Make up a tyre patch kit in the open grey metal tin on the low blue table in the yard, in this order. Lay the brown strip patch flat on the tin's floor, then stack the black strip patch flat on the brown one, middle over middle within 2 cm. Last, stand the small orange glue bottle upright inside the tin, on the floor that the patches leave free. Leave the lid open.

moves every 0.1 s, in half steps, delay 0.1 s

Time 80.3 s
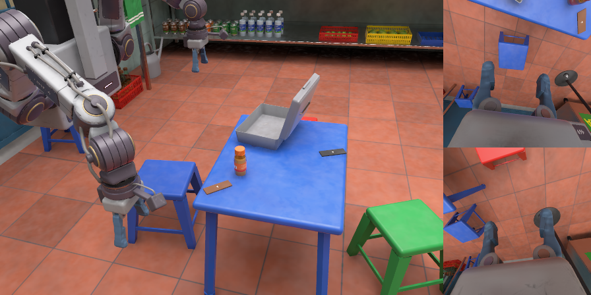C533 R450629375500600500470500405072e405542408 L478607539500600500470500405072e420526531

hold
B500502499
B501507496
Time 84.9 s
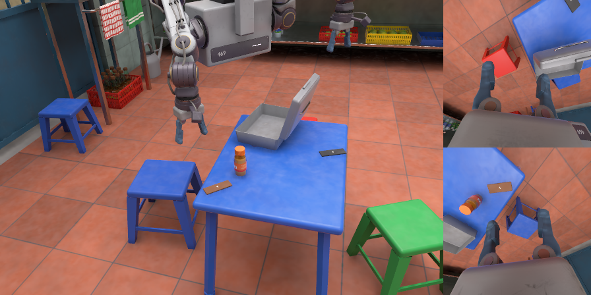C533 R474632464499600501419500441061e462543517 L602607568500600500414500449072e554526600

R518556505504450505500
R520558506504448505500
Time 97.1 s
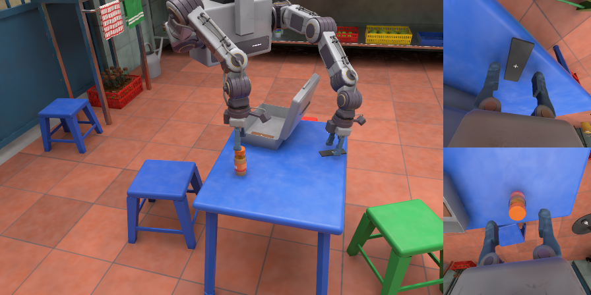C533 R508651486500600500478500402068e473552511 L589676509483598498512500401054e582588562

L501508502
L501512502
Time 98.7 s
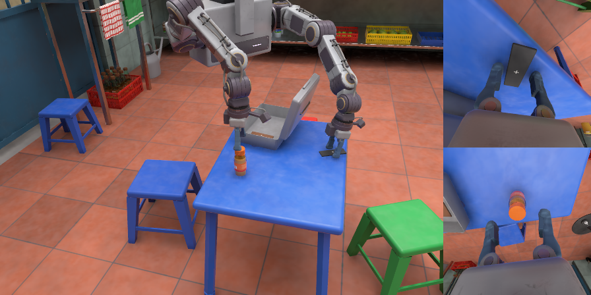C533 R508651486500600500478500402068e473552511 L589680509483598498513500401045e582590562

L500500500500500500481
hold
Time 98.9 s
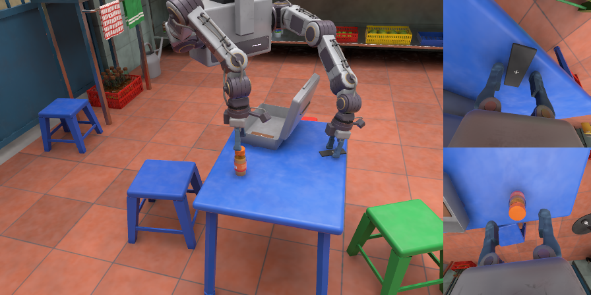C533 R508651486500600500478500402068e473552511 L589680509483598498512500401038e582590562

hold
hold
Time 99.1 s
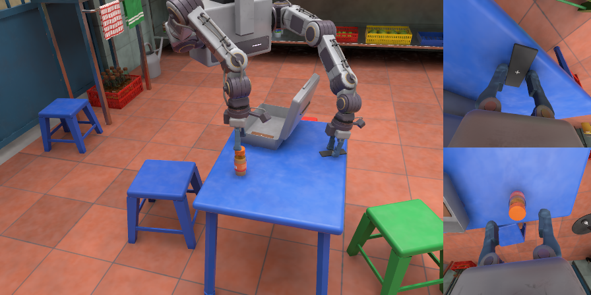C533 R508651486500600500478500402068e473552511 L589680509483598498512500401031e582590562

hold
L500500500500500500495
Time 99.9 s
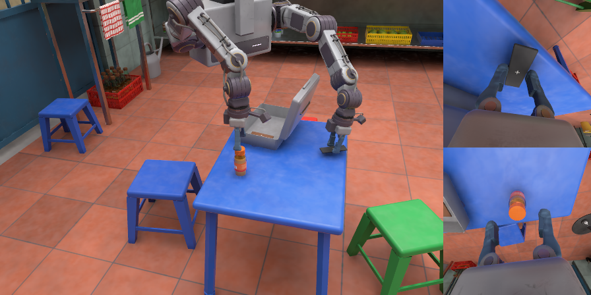C533 R508651486500600500478500402068e473552511 L589675509483598497513500401030e583586562

L500468500
hold
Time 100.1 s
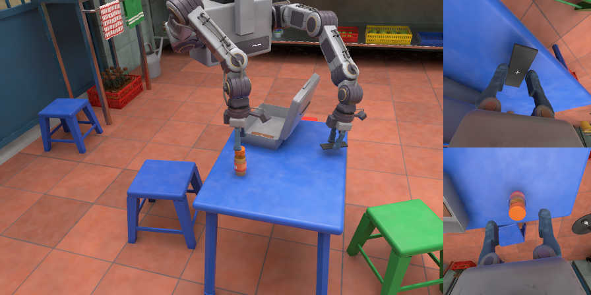C533 R508651486500600500478500402068e473552511 L589671509483598497513500401030e583583562

hold
hold
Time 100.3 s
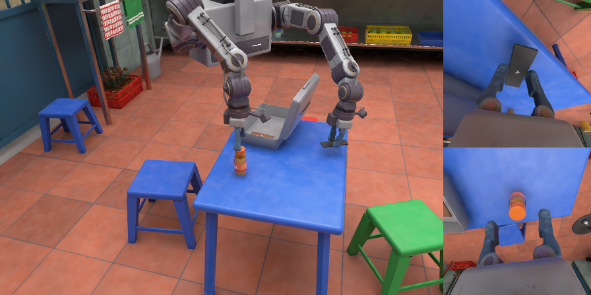C533 R508651486500600500478500402068e473552511 L589670509483598498513500401030e583581563

hold
L498478501
L495454504
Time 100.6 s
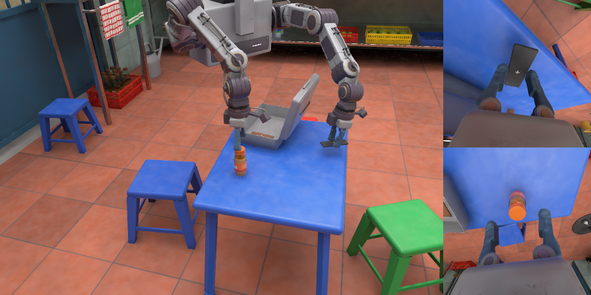C533 R508651486500600500478500402068e473552511 L589670509483598498513500401030e583581563

L494418507
L491388508
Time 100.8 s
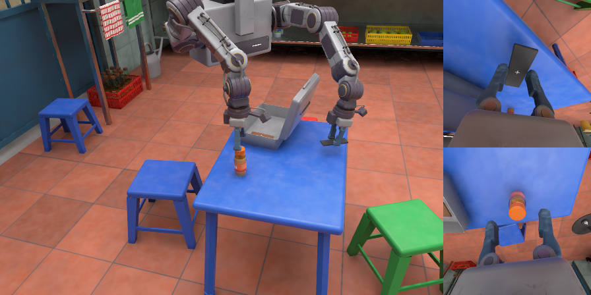C533 R508651486500600500478500402068e473552511 L589667509483598497513500401030e583578563

L490366511
L488352512
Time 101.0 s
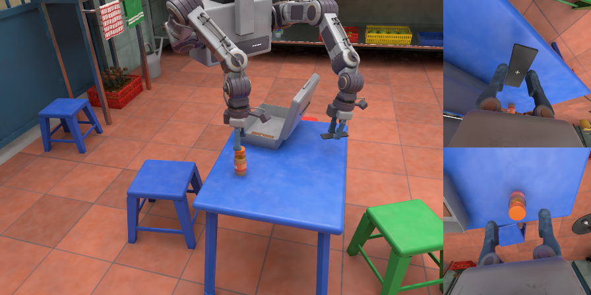C533 R508651486500600500478500402068e473552511 L588657510483599497513499401030e582567565

L486348513
L480346515
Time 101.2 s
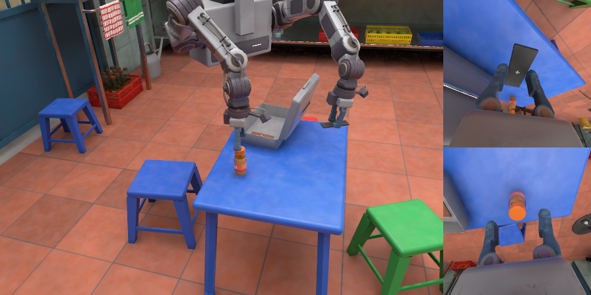C533 R508651486500600500478500402068e473552511 L587645511483599497513499401030e581558569

L465354524
L443366534
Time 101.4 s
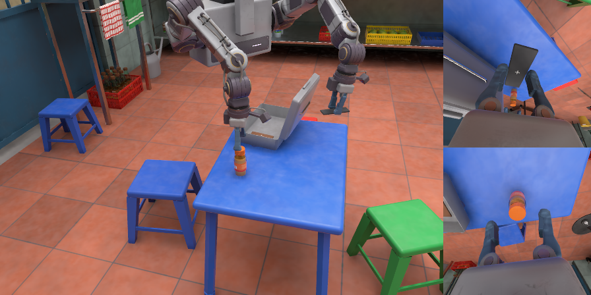C533 R508651486500600500478500402068e473552511 L586636512483599497513499401030e580555571

L414398549
L390428559
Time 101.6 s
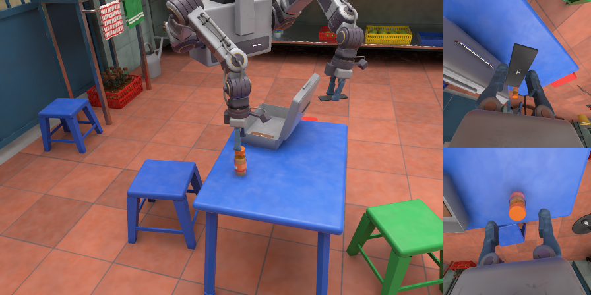C533 R508651486500600500478500402068e473552511 L583625514483599497513499401030e578547575

L374462566e446434556
L365482570
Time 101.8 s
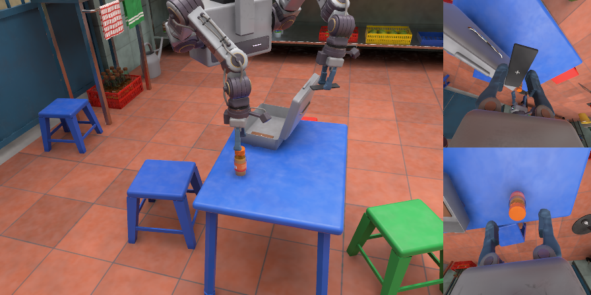C533 R508651486500600501478500402068e473552511 L573618519483599497513499401030e573538582

L361494572503504501500
L360500574503508501500
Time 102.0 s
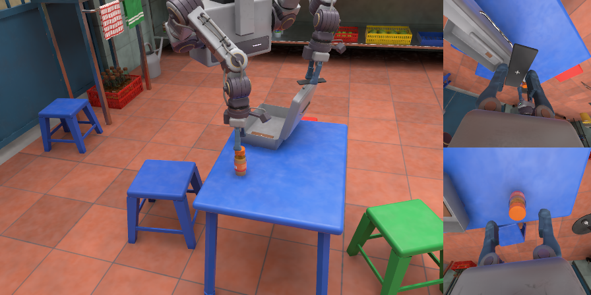C533 R508651486500600501478501402068e473552511 L565617523483599497513499401030e571536584

L360508574503522501500
L364522573501536502500
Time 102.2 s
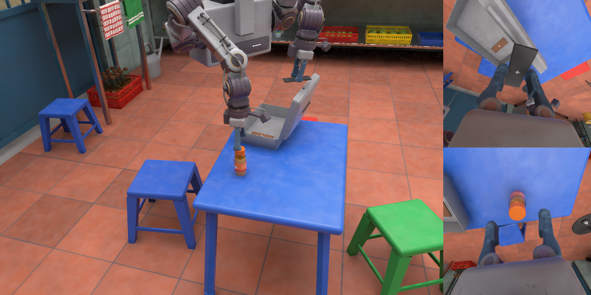C533 R508651486500600501478500402068e473552512 L554616529483599498511499401030e566533588

L378550565501546502500e472502491
L397582554501550502500e489524459
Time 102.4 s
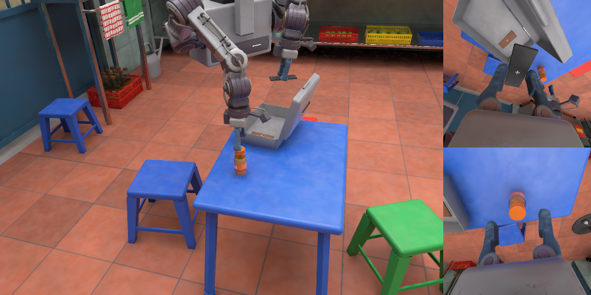C533 R508651486500600501478500402068e473552512 L544617534483599499504500400030e562531590

L429612538501552502500e498548431
L458634523500552500500e499568413
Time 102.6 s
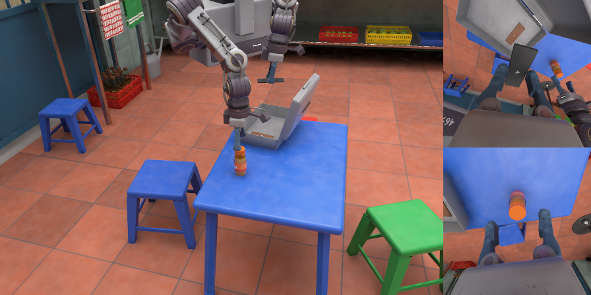C533 R507651486500600500478500402068e473552512 L535623539483599502491500400030e561532588

L480646513498554501500e505586406
L491652508498552501500e513602405
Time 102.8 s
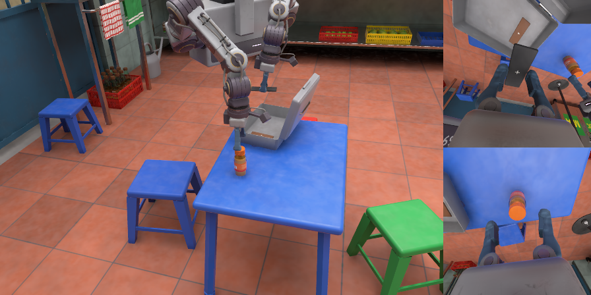C533 R508651486500600500478500402068e473552511 L531632541483598505477501403030e561536581

L495648504498542501500e522614412
L499640503498530501500e527620423
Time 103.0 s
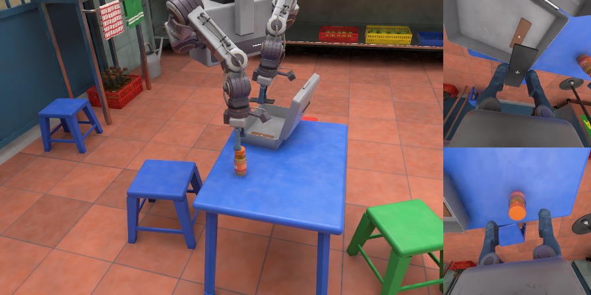C533 R508651486500600500478500402068e473552511 L530644542484598507463500407030e561544574

L501626502e527618438
L501612502e529612452
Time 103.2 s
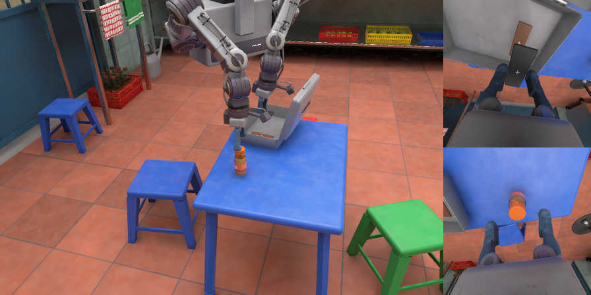C533 R508651486500600500478500402068e473552511 L529656542484598509454500411030e563553567

L501594502499504498500e524600465
L501580502e520584476
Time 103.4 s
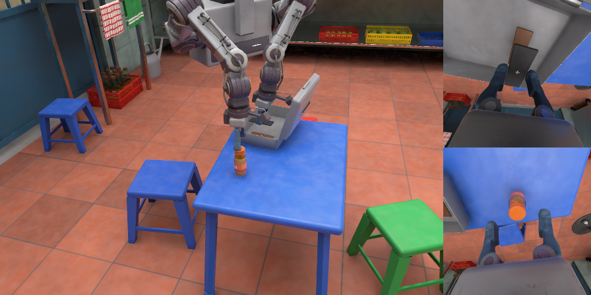C533 R508651486500600500478500402068e473552511 L529667542484598509451500413030e566566561

L501562502e512568484
L501546502500500500515e513552490
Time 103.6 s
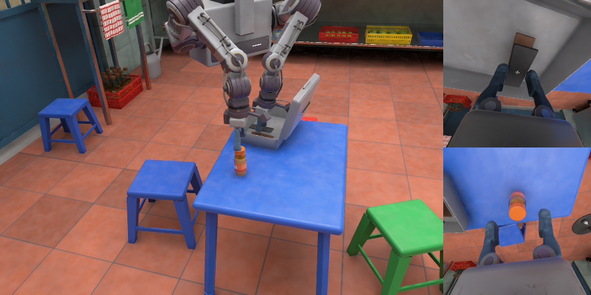C533 R508651486500600500478500402068e473552511 L530671542485598509451500413030e567569560

L501528502
L500514500
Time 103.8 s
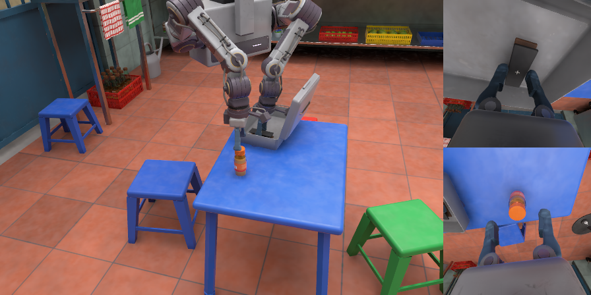C533 R508651486500600500478500402068e473552511 L530676542485598509450500413031e568575559

hold
hold
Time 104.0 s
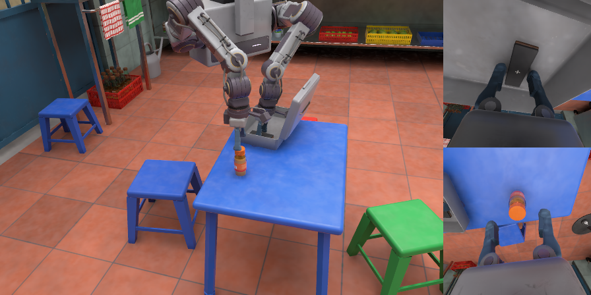C533 R508651486500600500478500402068e473552511 L530677542485598509451500413044e569576559

hold
hold
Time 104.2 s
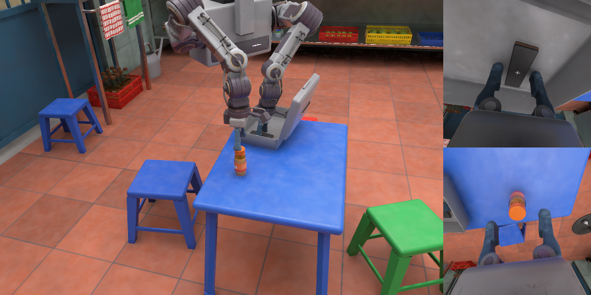C533 R508651486500600500478500402068e473552511 L530677542485598509451500413045e569576559

hold
R500518500500500500488 L500482500e508492503
R500538500 L500460500e521480508
R500560500 L500424500499500498500e524454516
